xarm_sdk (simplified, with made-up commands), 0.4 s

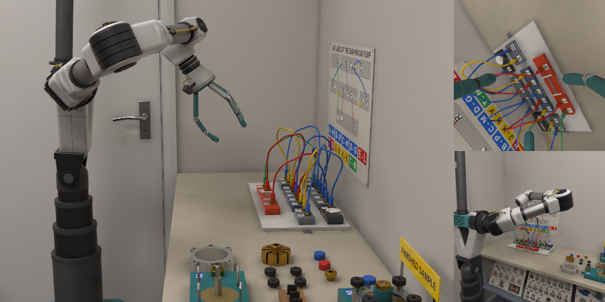R 507 -204 279, 57 -2 -82, -39 88 -28, 108, tips 0 -60 200, 52 30 199, -53 30 199. Base. Camera 350 -1933 583, 8 97 -21, 100 -8 0
arm.set_servo_cartesian([507.4, -203.5, 278.6, -160.9, 29.6, -146.5])
arm.set_gripper_position(524)
arm.move_thumb(0.0, -60.1, 199.7)
arm.move_index(51.9, 30.2, 199.4)
arm.move_middle(-52.7, 30.0, 199.4)
base.move(0.0, 0.0, 0.0)

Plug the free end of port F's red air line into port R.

arm.set_servo_cartesian([506.8, -204.3, 282.2, -160.6, 29.6, -146.6])
arm.move_thumb(0.0, -60.9, 199.0)
arm.move_index(52.6, 30.5, 200.0)
arm.move_middle(-52.4, 30.4, 198.7)
